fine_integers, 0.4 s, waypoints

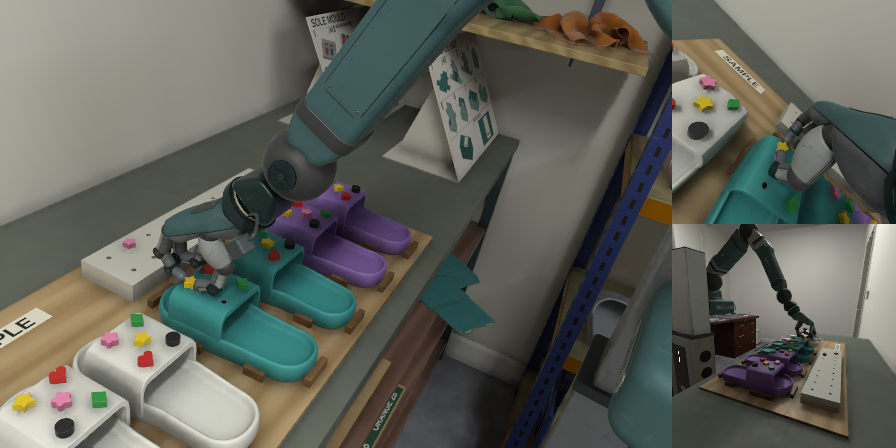R 156 -568 72, 0 -2 -100, 14 -99 2, 5, tips 18 32 106, 18 60 108, 7 44 67. Base. Camera 562 -154 518, -76 -42 -50, -56 81 16
15579,-56808,7154,31117,2235,-4,532,1775,3189,10621,1802,6049,10776,653,4394,6741,0,0,0

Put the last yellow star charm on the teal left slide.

15578,-56805,7160,31115,2233,-4,1323,1767,2681,10729,1789,6623,10812,654,4389,6717,0,0,-1
